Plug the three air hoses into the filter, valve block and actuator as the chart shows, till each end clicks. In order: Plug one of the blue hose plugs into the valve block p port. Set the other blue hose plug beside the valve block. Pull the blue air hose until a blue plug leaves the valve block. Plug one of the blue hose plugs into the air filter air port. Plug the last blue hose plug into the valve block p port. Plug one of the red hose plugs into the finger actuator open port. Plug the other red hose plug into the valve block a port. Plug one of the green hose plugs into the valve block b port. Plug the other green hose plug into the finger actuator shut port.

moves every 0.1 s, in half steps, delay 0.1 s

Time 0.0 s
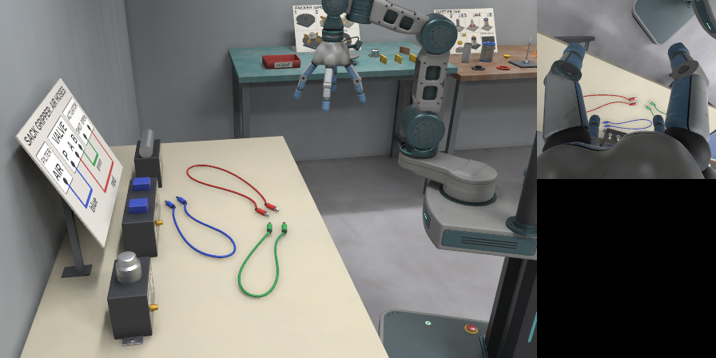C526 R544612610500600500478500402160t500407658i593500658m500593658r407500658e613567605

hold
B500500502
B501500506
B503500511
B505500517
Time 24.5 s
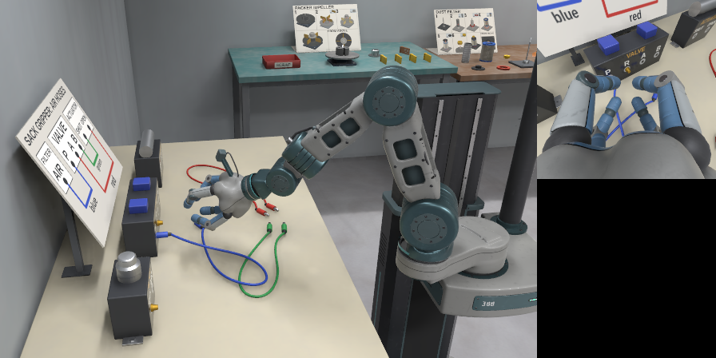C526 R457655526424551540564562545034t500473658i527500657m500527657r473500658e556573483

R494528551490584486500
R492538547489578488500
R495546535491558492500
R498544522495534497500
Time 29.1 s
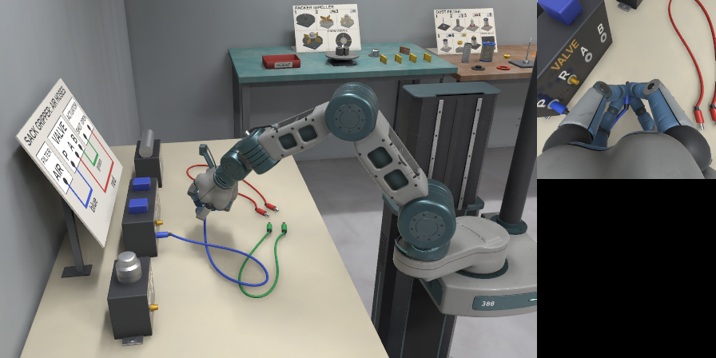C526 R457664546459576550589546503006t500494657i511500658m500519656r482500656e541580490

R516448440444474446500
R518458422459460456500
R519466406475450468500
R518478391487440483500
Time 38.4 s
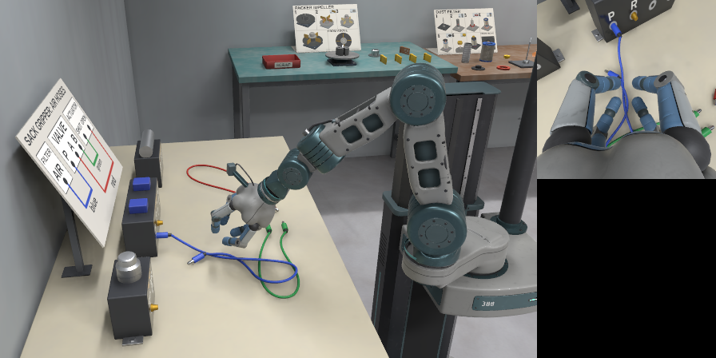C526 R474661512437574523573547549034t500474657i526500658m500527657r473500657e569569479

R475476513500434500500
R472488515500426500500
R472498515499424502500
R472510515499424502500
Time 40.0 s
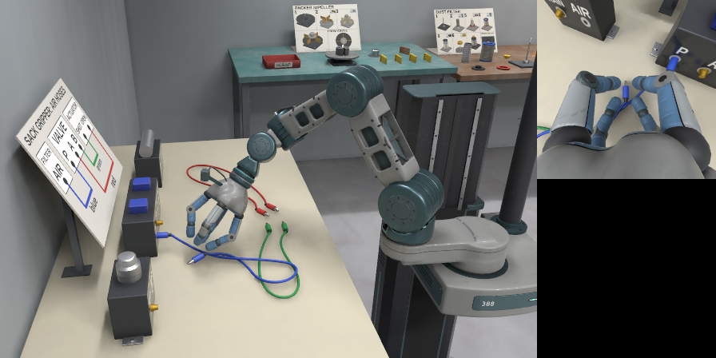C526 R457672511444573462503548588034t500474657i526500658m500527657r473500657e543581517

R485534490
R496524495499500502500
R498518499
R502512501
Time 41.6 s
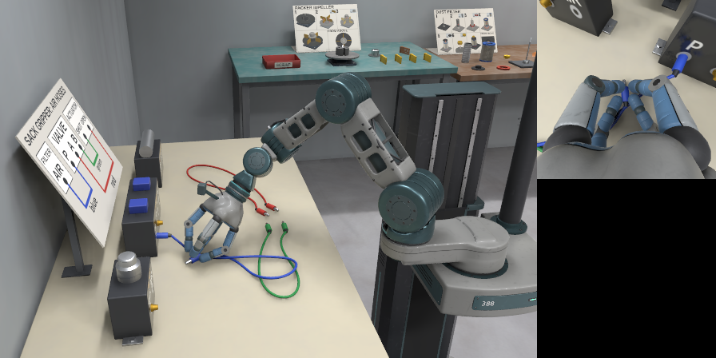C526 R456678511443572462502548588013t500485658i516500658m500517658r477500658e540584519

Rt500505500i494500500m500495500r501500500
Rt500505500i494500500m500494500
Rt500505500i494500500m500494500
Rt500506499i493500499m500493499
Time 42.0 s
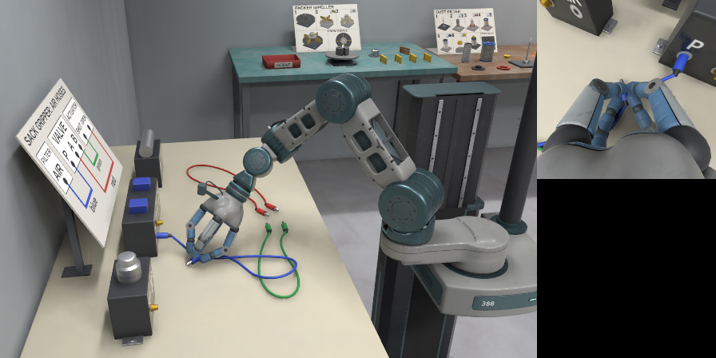C526 R456678511443572462502548588004t500490658i512500659m500513659r476500658e540584519

Rt500507499i492500499m500492499
Rt500508499i491500498m500491498
Ri490500497m500491498
Rt500507496i490500495m500492496r506500498
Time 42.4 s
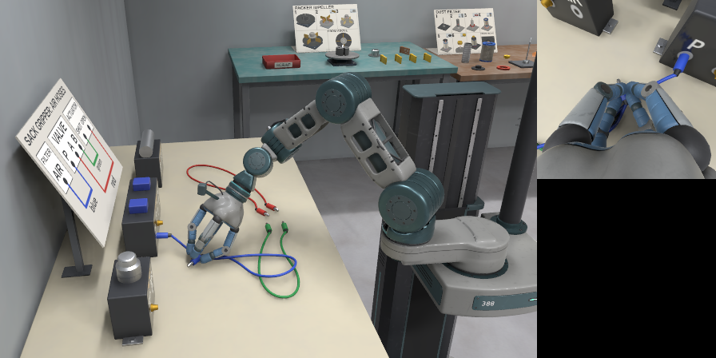C526 R456678511443572461502548587001t500491660i511500661m500511660r476500658e540584519

Rt500514492i479500489m500481490r516500493
Rt500521488i469500481m500471482r527500487
Rt500525484i462500473m500465475r534500481
R502504497m500465475
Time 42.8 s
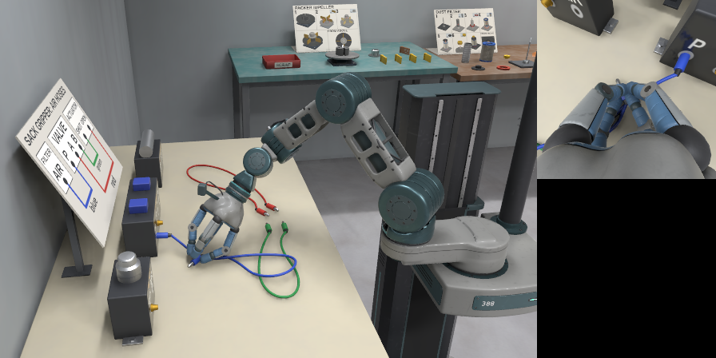C526 R456678511443572461502549587000t500493659i510500661m500509660r477500658e540584519

Rt500522486i465500477m500469479r529500484
R502498497t500518489i470500481m500475483r520500489
R501492498t500519488i469500480m500473482r521500488
R501478498t500520488i468500479m500472481r522500488
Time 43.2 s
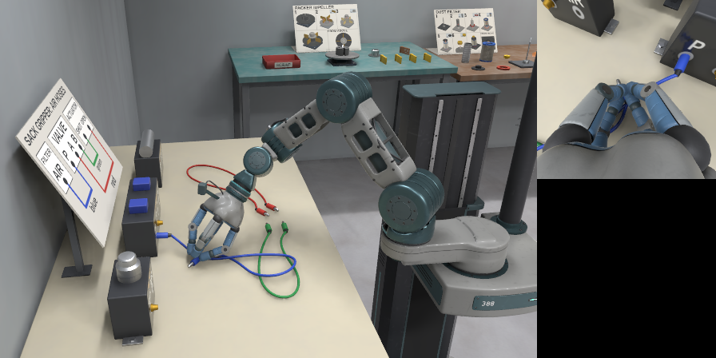C526 R456677511443573461503549587000t500494659i511500661m500508659r481500657e541583518

R501462498t500521487i467500478m500471480r524500487
R513450494500502500500i466500477m500470479r525500486
R527442486498506503500t500522486i465500476m500469478r526500485
R540442454495518508500t500523485i464500475m500468477r527500484
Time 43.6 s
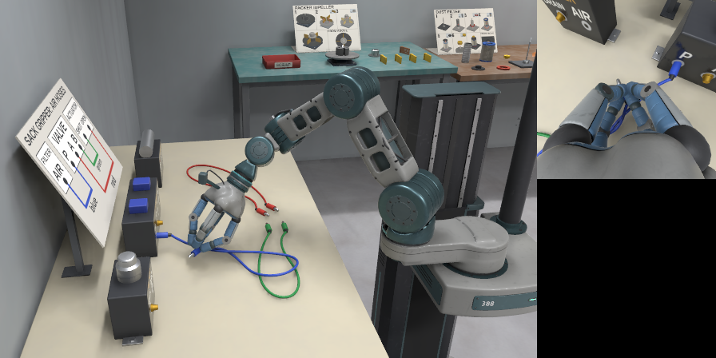C526 R459667509442572462504549587000t500494659i511500661m500508659r481500657e547578514

R544450419492530514500i463500474m500467476r528500483
R529478389490538520500t500524484i462500473
R507506382491542522500m500467476
R479530390493538519500t500517488i470500479m500473481r515500491
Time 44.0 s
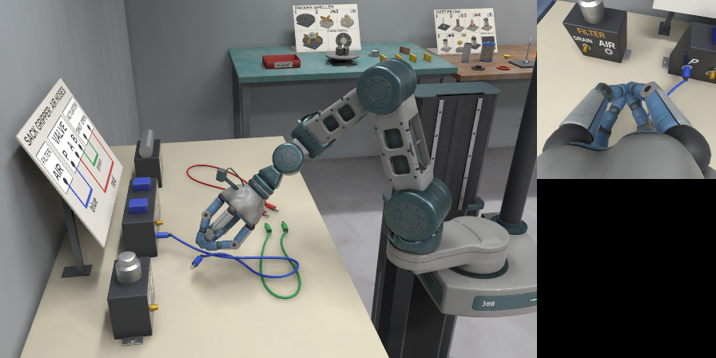C526 R465661492427562472517556582000t500494659i511500661m500508659r489500653e558571498

R454544403496532518500
R447544434497522512500t500520486i466500476m500470478r518500489
R452532463499512506500t500521485i465500474m500468476r520500487
R471516486
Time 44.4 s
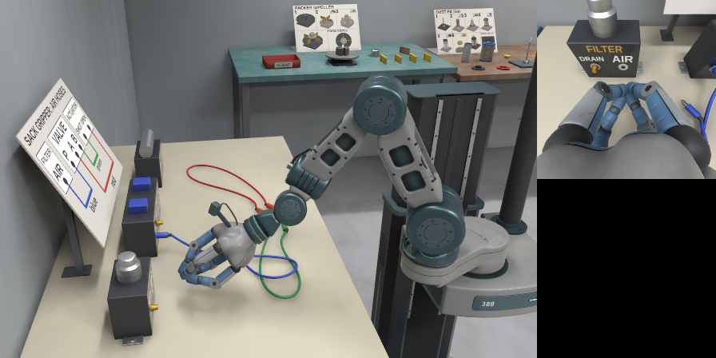C526 R456669475417553486526561575000t500493658i511500660m500507659r489500653e553575482

R488506497502502501500t500521486
Ri465500475m500469477
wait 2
R500498500t500513491i475500482m500478484r513500492
R502492501t500496497i496500493m500499494r498500500
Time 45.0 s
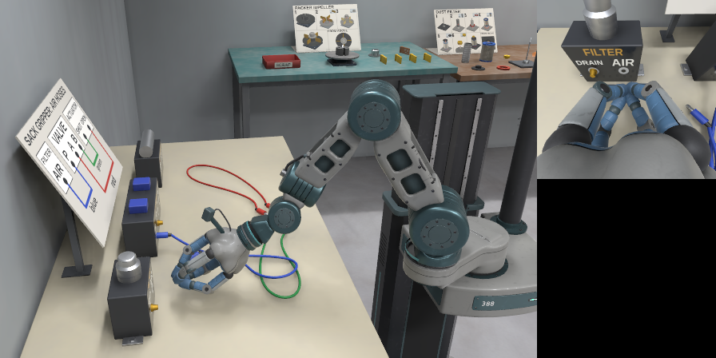C526 R453670474416553487527560575000t500493658i511500660m500507659r489500653e549577480

R515488502t500485499i513500497m500516498r487500503
R533486504t500483500i515500498m500518499r485500504
R541490507t500485501i513500500m500516501
R536494506t500493501r494500502
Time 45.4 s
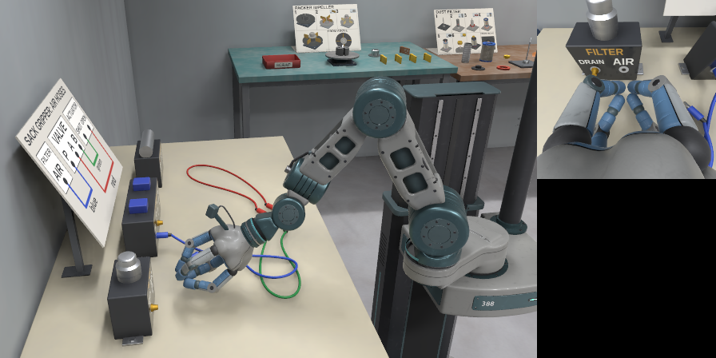C526 R456668475416553487527560575018t500481656i519500657m500518656r480500656e553575480

R523500505m500503501
R509500501
hold
hold
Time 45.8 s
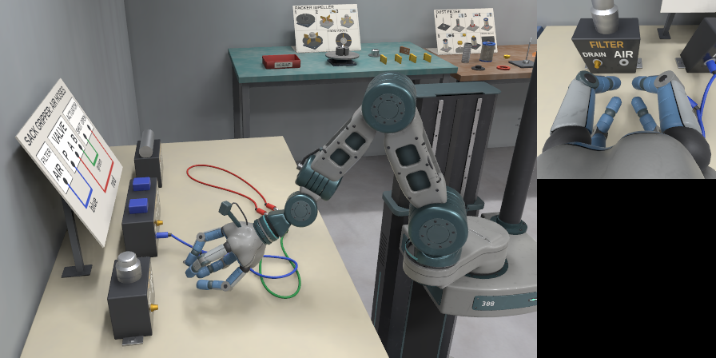C526 R462667476416553487526560575033t500474657i526500657m500526657r474500657e556574481

R488482516501496498500t500489500i511500500m500511500r489500500
R478462536500492496500t500477500i523500500m500523500r477500500
R471446562501484491500t500468500i533500500m500533500r467500500e509484553
R474442580504476486500t500467500i534500500m500534500r466500500
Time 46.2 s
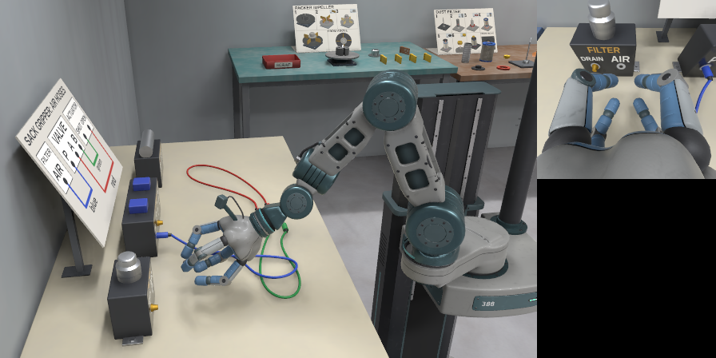C526 R459662480418555484525559577063t500458658i540500658m500540658r460500658e558572486

R483442595505470484500
R497446599506466483500
R512452602506464483500
R525462603508466484500
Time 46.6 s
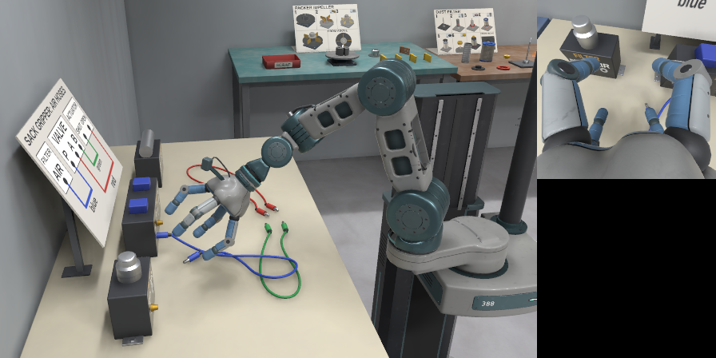C526 R456651500430565471514554583118t500431658i568500658m500568658r432500658e557571502

R544476596507472485500
R559490584505478489500
R556506558503486495500
R543516529
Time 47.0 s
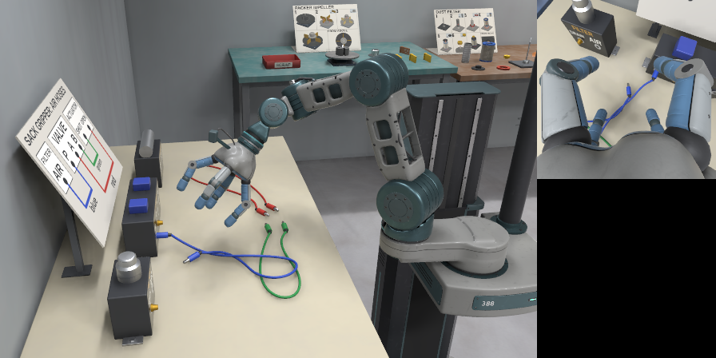C526 R466647519442572462504549587119t500431658i569500658m500569658r431500658e558572515

R525514506499498497500
hold
hold
hold
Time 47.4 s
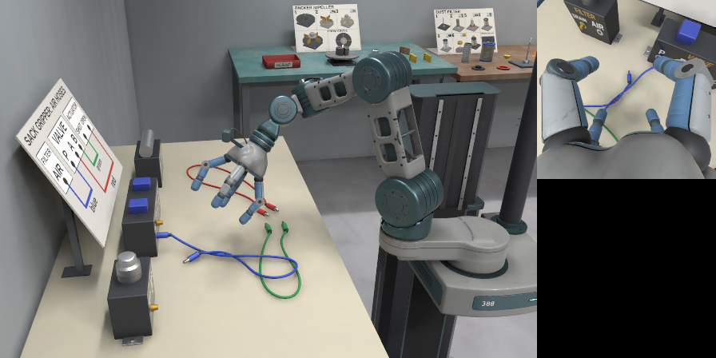C526 R471649521444573461503549587119t500431658i569500658m500569658r431500658e559572515

R484512495500498500500t500505500i494500500m500495500r505500500
R469528490t500511500i488500500m500489500r511500500
R457554485501496498500t500511500r511500500
R457570482504496498500t500511500i488500500m500489500r511500500
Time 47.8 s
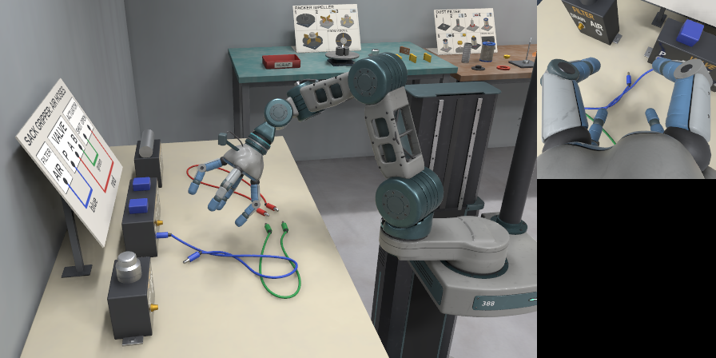C526 R468652520444573460502549587110t500435658i564500658m500565658r435500658e556573517

R468566487t500512500i488500500m500489500r511500500
R483550494t500512500i488500500m500488500r512500500
R496526500t500512500i488500500m500488500r512500500
Rt500513500i488500500m500487500r513500500
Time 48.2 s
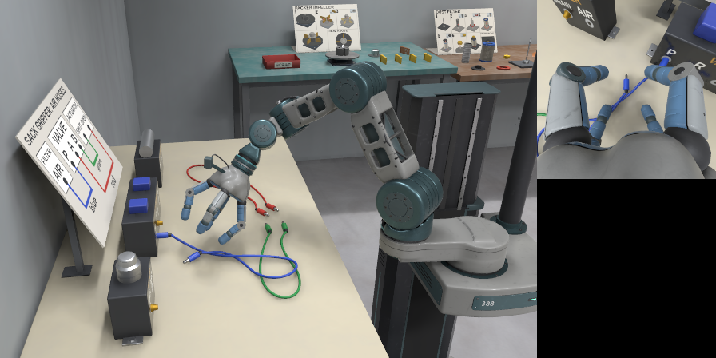C526 R461666517446574460501547588079t500452658i548500658m500550658r450500658e547579519

Rt500513500i487500500m500487500r513500500
Rt500513500i487500500m500487500r513500500
Rt500511500i487500500m500487500r513500500
Rt500506499i494500499m500493499r507500499
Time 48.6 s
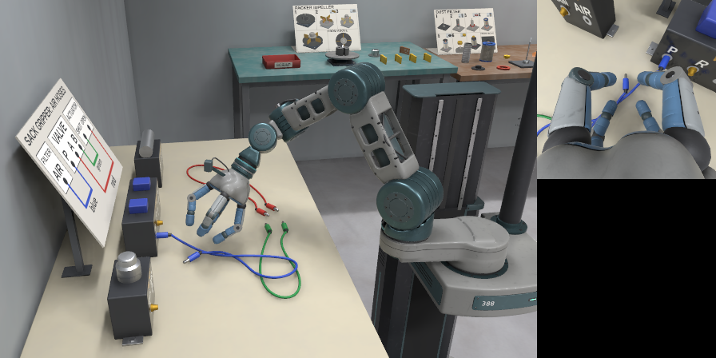C526 R461666517446574461501547588048t500468658i534500658m500535658r465500658e547578519

Rt500504499i495500499m500494499r506500499
Rt500505498i493500497m500493497r507500497
Rt500501499i498500499m500498499r502500499
R500500500499498502500t500507497i488500495m500488495r512500495
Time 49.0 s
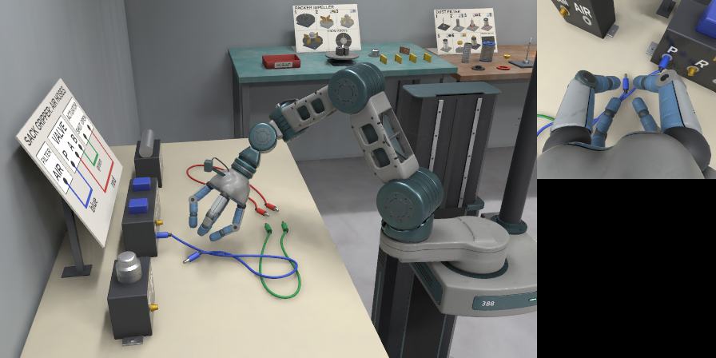C526 R461666517446574461501547588034t500474657i527500657m500527657r473500657e547578519

R500502500t500513495i480500491m500480491r520500491
R500502500497500501500t500517492i475500487m500475487r525500487
Rt500493504i509500505m500509505r491500505
Rt500487506r484500508
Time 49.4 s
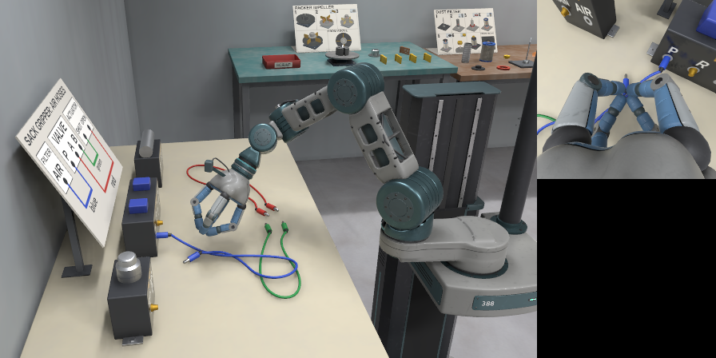C526 R461666517445573459500548588005t500487651i510500649m500511650r490500649e547579520

hold
hold
R486508492t500497501i504500501m500504501r496500501
R472518480t500498500i503500500
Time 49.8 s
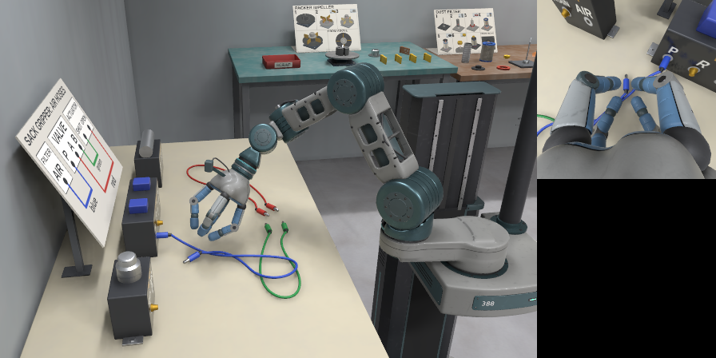C526 R461666517445573459500548587033t500474658i525500657m500526658r474500657e546579520

R461532471502500501500m500502500r498500500
R460540470
R470538479
R486532489
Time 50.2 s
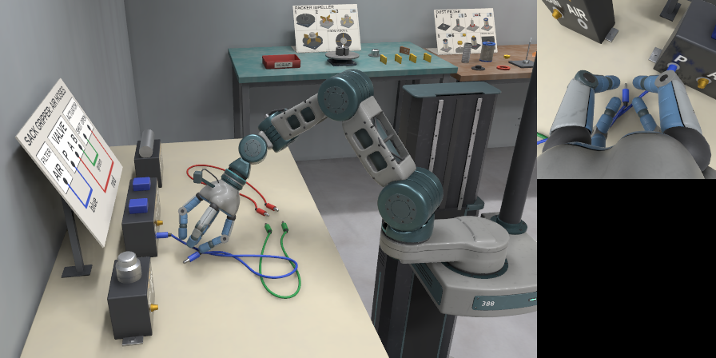C526 R453673511445573460500548588037t500472658i528500657m500528658r472500658e539584519

R496524495
R499518497m500501500
R501514498
R504510498498500499500m500503501
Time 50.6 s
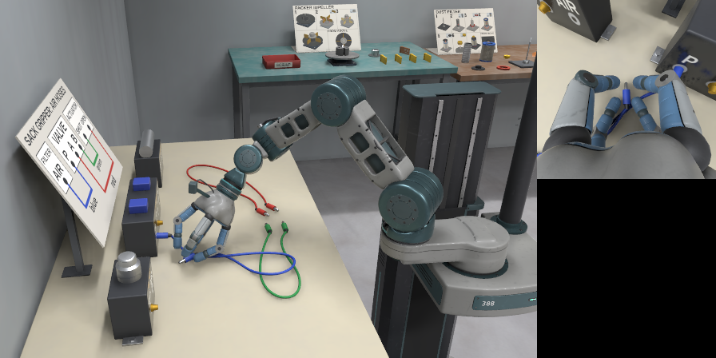C526 R451677511444573460500547588034t500472658i528500657m500525656r472500657e538586519

R508508498m500505502
R513508501
R514508504m500506503
R516508505t500505500i495500500m500501502r505500500
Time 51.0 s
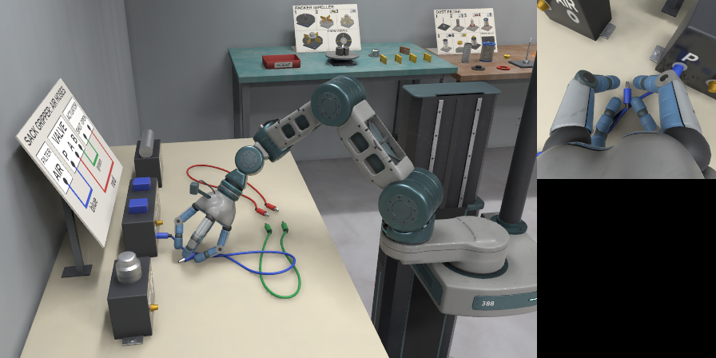C526 R452677512444573461499547588033t500472658i528500657m500524656r472500657e538586520

Rm500499502
R508510498t500505500i495500500m500499502r505500500
R505510496t500505500i495500500m500499502r505500500
Rt500505500i495500500m500498502r505500500
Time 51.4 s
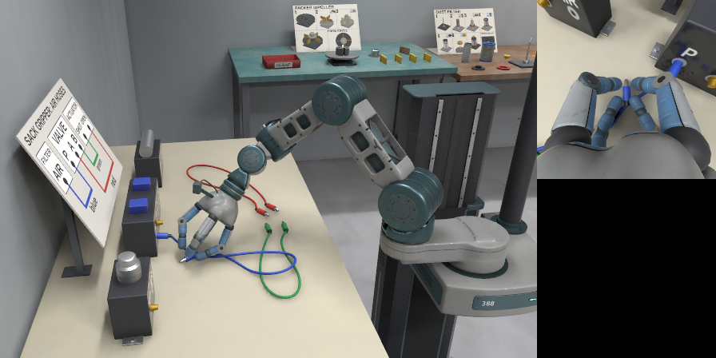C526 R453678513444573461499547588023t500477658i523500657m500519656r477500657e538586520

Rt500505500i495500500m500498501r505500500
Rt500505500i495500500m500497501r500500499
Rt500505500i495500500m500497501
Rt500505500i495500500m500497501r500500499
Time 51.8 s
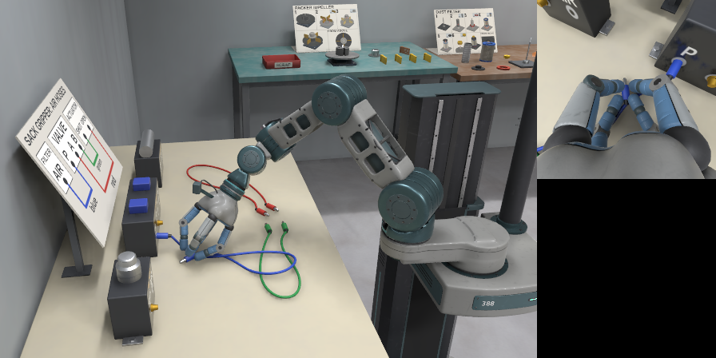C526 R453678513444573461499547588013t500484658i517500657m500516657r478500658e538586520

Rt500505500i495500500m500496501
Rt500506500i495500500m500501501
Rt500506500i495500500
Rt500506499i494500499m500503500
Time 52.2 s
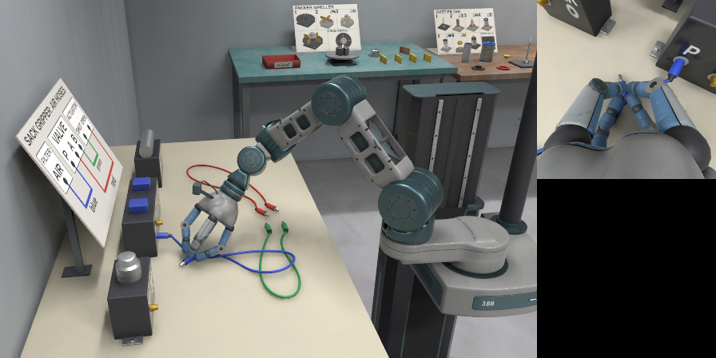C526 R453678512444573460499547588004t500490658i513500658m500512657r478500658e538586520

Rt500507499i493500499
Rt500508499i492500499
Ri491500498
Ri490500498
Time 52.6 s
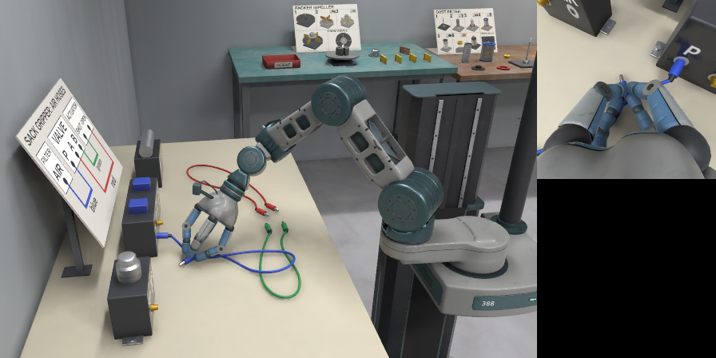C526 R453678512444573460499548588002t500492660i512500660m500513657r478500658e538586520

Rt500511494i485500492m500493497r509500496
Rr510500496
Rt500512494
Rt500511494m500495498
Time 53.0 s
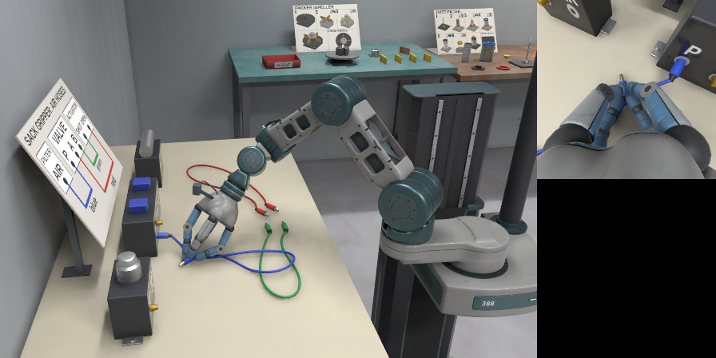C526 R453679512445573460500548588000t500493660i511500661m500511656r483500656e538586520

hold
hold
Rr503500499
R501500498
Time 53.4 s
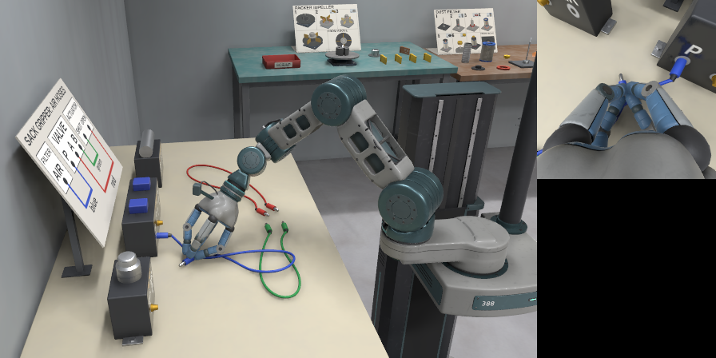C526 R453679512445573460500548588000t500493660i511500660m500510656r485500655e538586520

hold
Rt500511494i485500492m500495498
Rt500512494i483500491m500494497r505500498
Rt500513493i482500490m500492496r506500497
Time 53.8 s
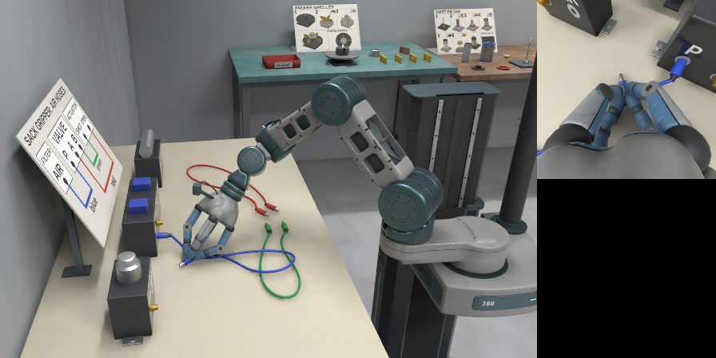C526 R454678512445573460500548588000t500493660i511500660m500510656r485500655e538586520

Rt500514493i481500490m500491496r507500497
Rt500514492i480500489m500490495r508500496
R500498500t500515491i478500488m500489494r509500495
Rt500516491i477500487m500488493r511500495
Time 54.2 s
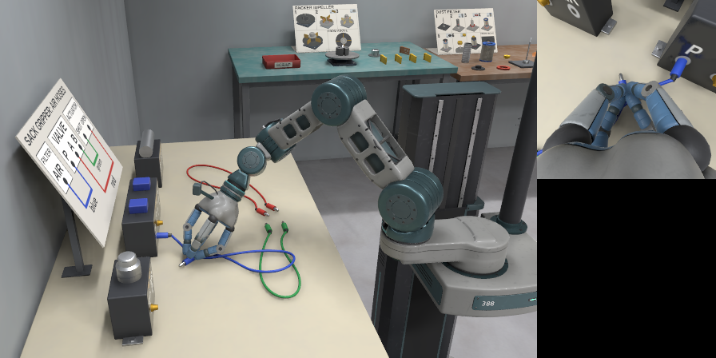C526 R454678512445573460500548588000t500493660i511500660m500510656r485500655e538586520

Rt500517490i476500486m500487492r512500494
Ri475500485m500486491r513500493
Rt500518490i474500484m500485491r514500493
Rt500518489r514500492
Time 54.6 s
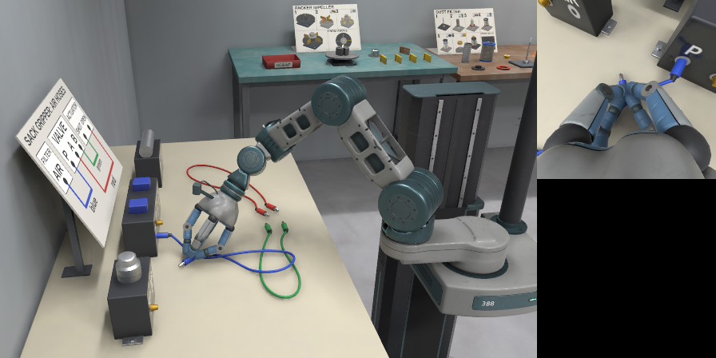C526 R454678512445573460500548588000t500494660i511500660m500510656r485500655e538586520

R500496500t500509493i483500489m500492494r508500495
R501490498t500492498i501500495m500506500r497500500
R503476499t500482499i514500497m500516502r489500502
R507464504t500483500i515500498m500517503r487500503
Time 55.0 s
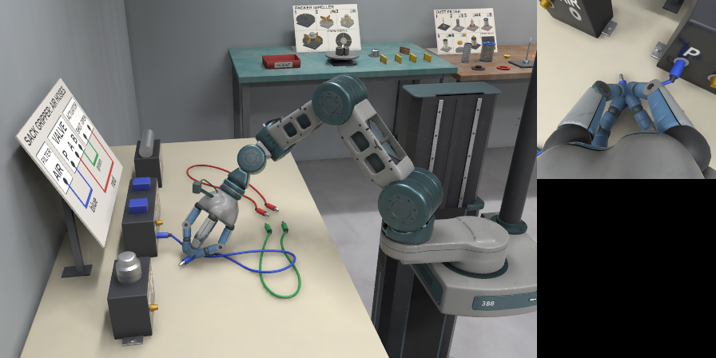C526 R454676512445573460500548588009t500487658i514500657m500515655r483500655e539584520

R518456513t500487500r490500502
R528456522m500505501r496500501
R530470523
R528488520
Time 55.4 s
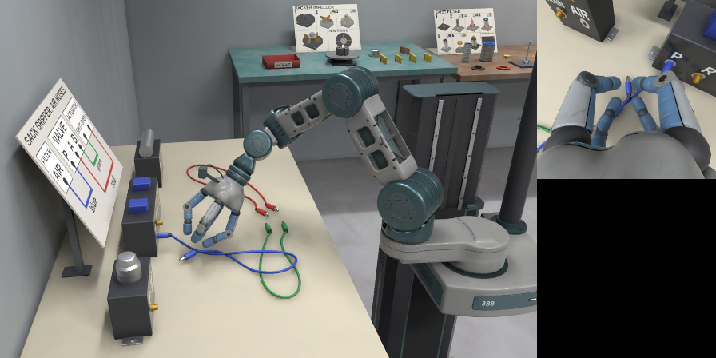C526 R459667516445573460500548588033t500474658i526500657m500526658r473500657e545580519

R514498511
R505498503
hold
hold
R506490499500514500500
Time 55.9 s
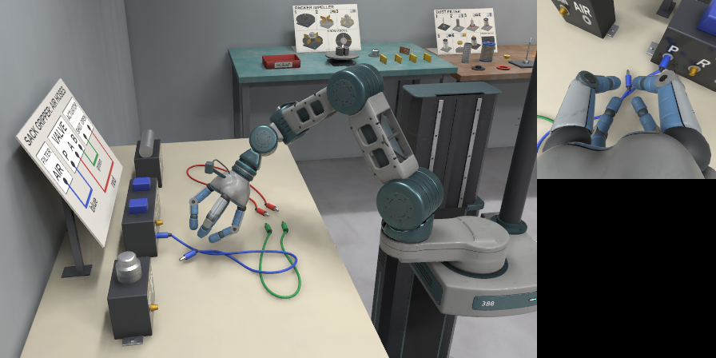C526 R461667517445573460500548588034t500474658i527500657m500526658r473500658e547579520

R511482497500530500500
R502488489501548498500
R487504487499560497500
R480518487499566497500
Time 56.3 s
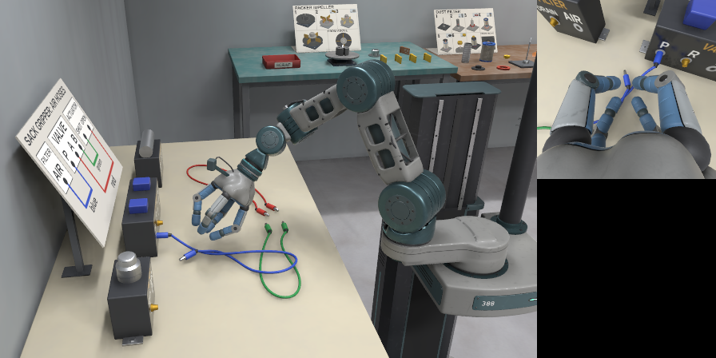C526 R461665516437573475523548585034t500474658i527500657m500526658r473500658e552574507

R481524488501566498500
R486528492501550498500
R490528494503532499500
R496518500503516499500
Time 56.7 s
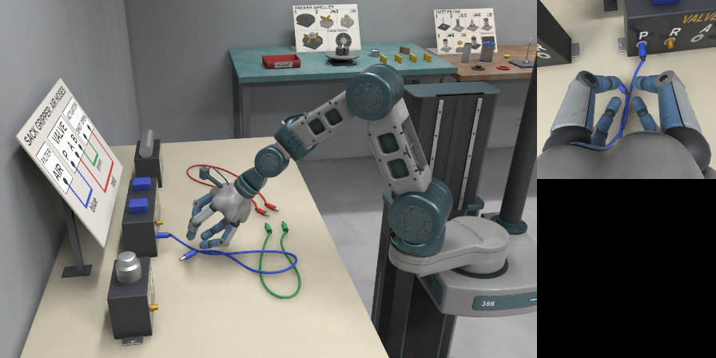C526 R458670515433574501554548569034t500474658i527500657m500526658r473500658e551575495

R499506497
hold
hold
R498518499500502500500
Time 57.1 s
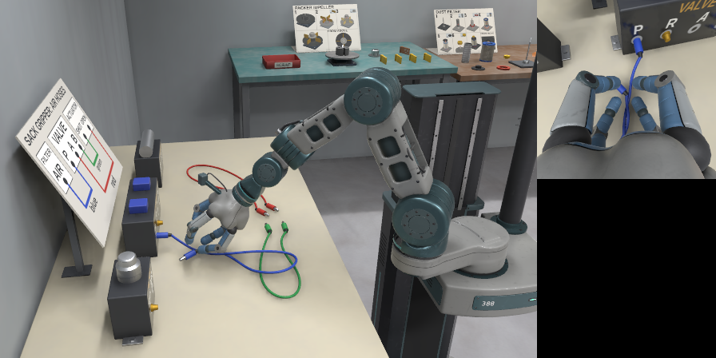C526 R457672515433574505558547567034t500474658i527500657m500526658r473500658e551575494

R498532499
R498532499
R500522500t500505500i496500500m500494500r505500500
R502514501
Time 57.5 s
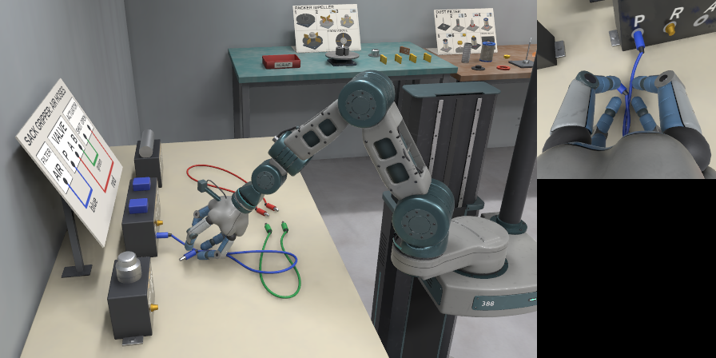C526 R457677515433574505558547566033t500474658i527500657m500526658r474500658e547577495

R500510500t500506500i496500501m500494500r505500500
R500508500t500506500i496500500m500494500r505500500
Rt500506500i495500500m500495500r504500500
Rt500506500i494500500m500495500r504500501
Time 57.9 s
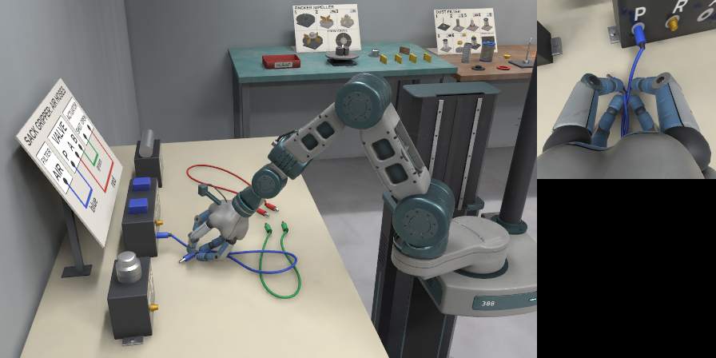C526 R457679515433574506558547566018t500481658i522500658m500518658r481500657e547578495

Rt500500499i495500500m500494500r504500500
Ri495500500m500499499r505500500
Ri495500500m500499499r507500499
Ri495500500r504500499
